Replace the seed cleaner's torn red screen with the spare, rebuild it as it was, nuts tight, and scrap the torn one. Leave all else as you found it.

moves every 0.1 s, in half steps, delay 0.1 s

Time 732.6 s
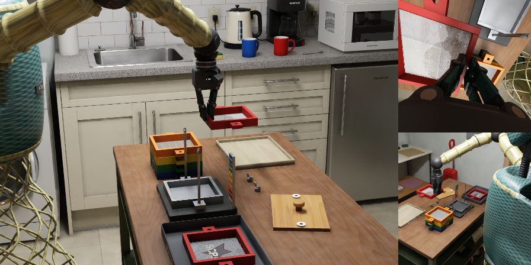C519 R502636705501600500402501479010e445529611

R442456393e432466398
R442454393e426470398
R442454393e420478398
R444454393e416482400
R444458395e413488405
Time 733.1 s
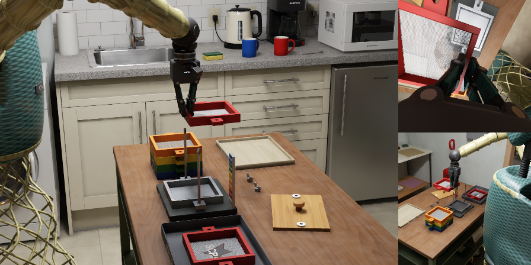C519 R486624676501600500402501479010e424522583

R451474411e426498420
R460494428e442508437
R473520449e468514458
R482542467e489520475
R491556482e505522490
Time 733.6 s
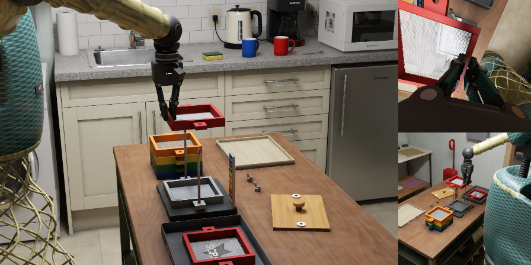C519 R477625658500600500402500478010e411524567

R496560494e516522499
R498548500500500500500e516518503
R498532502e512512503
R498520500
R500512500
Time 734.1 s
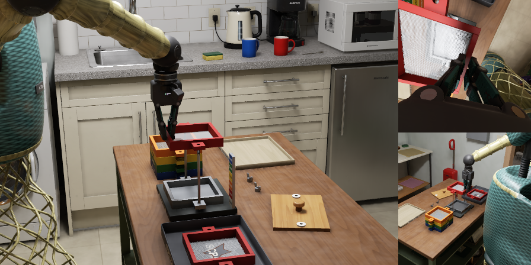C519 R476637657500600500402500479010e415528568

R500506502
hold
hold
hold
R500498500
R500500500
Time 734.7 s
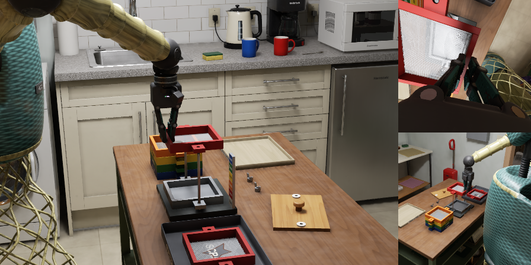C519 R476638657500600500402500479010e415529568

R500512500
R500528500
R500552502
R500570502
R498578502
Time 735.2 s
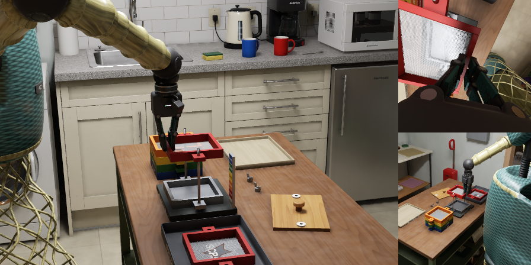C519 R476648657500600500402500479010e420533569

R498578500
R498578500
R500576500
R500564500
R500546502
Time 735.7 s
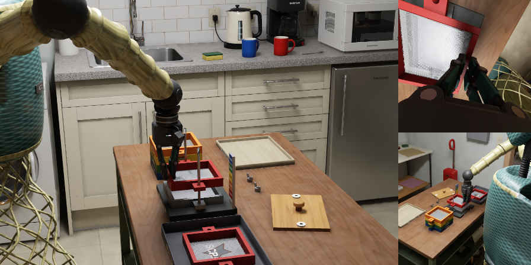C519 R476669657500600500402500479010e428543572

R498528502
R498514500500500500520
R500504500
hold
hold
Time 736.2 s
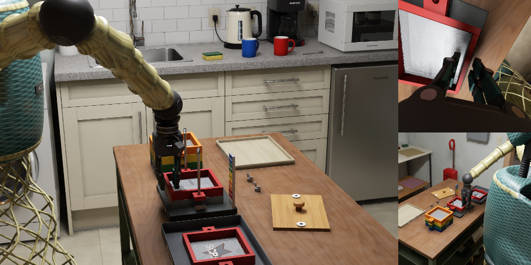C519 R476674657500600500402500479030e430545573

hold
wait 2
R500484500
R498466502
R498434504
R498410508
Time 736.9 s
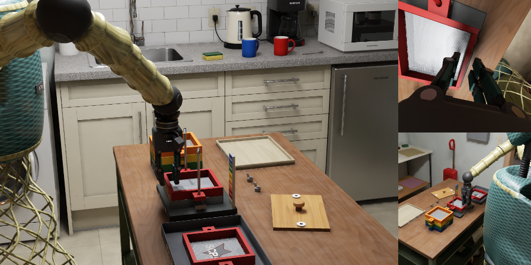C519 R476666658500600500402500479030e427541572

R495402526
R489410549
R484432577
R479452599
R476472611500500500500
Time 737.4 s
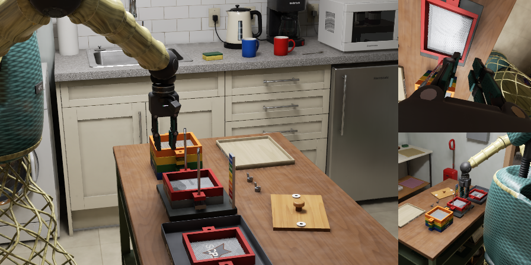C519 R473645673500600500402500479030e427528580

R472484618
R470490620
R472494620
R474502618
R476514611
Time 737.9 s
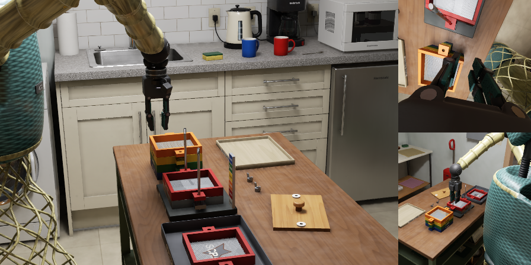C519 R465642705500600499402500479030e440523606

R479532593
R482548571
R490554543
R495550520
R498536508
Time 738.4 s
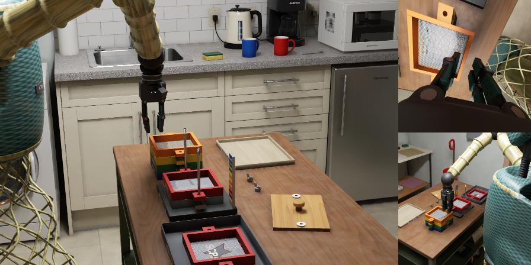C519 R461654722500600500402500479030e449528625

R500518502
R500508500
R500502498
hold
hold
